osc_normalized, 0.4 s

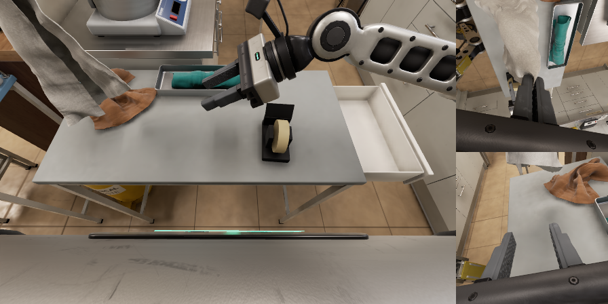R 371 36 988, -3 87 -49, 100 3 -1, 45. L 387 275 1177, 19 -41 -89, 92 -24 31, 3. Base. Head 0 62. Camera 104 0 1253, 47 0 -88, 0 -100 0

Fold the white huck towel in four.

[0.016, 0.281, 0.081, 0.191, 0.014, 0.121, 0.17, 0.004, 0.000, 0.095, 0.000, 0.000, 0.000, 0.92, 0.000, 0.000, 0.000, 0.000, 0.000]
